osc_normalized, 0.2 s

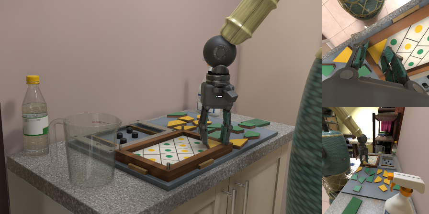R 442 53 60, -1 0 -100, 50 87 0, 45. Camera -199 655 339, 81 -54 -23, -54 -84 3

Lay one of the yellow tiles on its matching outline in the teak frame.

[0.000, 0.002, 0.001, 0.000, 0.000, 0.000, 0.07]
